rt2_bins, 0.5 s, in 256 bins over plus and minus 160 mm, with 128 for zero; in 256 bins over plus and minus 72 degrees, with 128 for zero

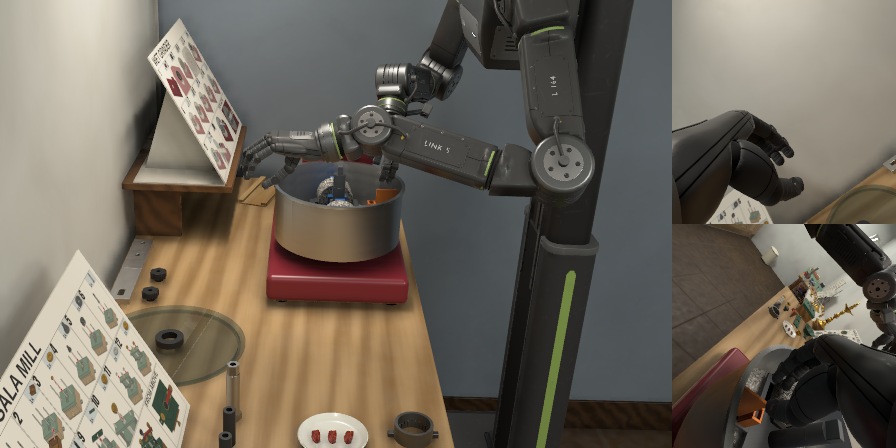R 267 46 215, 17 13 -98, 0 99 13, 17, tips 12 24 104, 20 54 106, 5 54 105, -8 34 54, -19 34 49. L 501 311 303, 57 0 -82, -82 0 -57, 22, tips 12 -22 104, 18 -57 106, 3 -57 106, -11 -58 102, -23 -59 92. Base. Camera 431 1603 795, -4 -91 -40, -100 3 5

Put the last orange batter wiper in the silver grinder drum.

0 128 128 154 128 128 128 199 128 128 128 128 128 128 128 128 128 128 128 128 128 128 129 128 128 128 128 128 128 184 128 128 128 128 128 128 128 128 128 128 128 128 128 128 128 128 128 128
